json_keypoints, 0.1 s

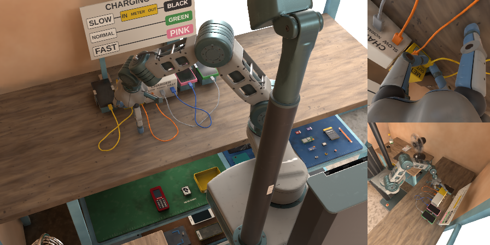R 570 293 54, 42 -1 -91, -2 100 -2, 9, tips 0 -13 156, 106 0 152, 0 15 157, -101 0 154. Base. Camera -488 534 1123, 62 -26 -74, -38 -92 0
{"arm": {"points": [519.9, 294.4, 162.6, 570.5, 278.1, 54.1, 570.0, 307.3, 53.4], "thumb": [0.0, -13.5, 156.4], "index": [105.9, 0.0, 152.0], "middle": [0.0, 14.8, 156.8], "ring": [-100.6, 0.0, 154.3]}, "base": [0.0, 0.0, 0.000]}

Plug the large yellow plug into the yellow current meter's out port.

{"arm": {"points": [522.8, 293.3, 160.9, 574.1, 281.5, 52.6, 573.7, 301.5, 52.1], "thumb": [0.0, 9.4, 142.1], "index": [102.7, 0.0, 153.7], "middle": [0.0, -20.3, 131.1], "ring": [-97.2, 0.0, 155.4]}}
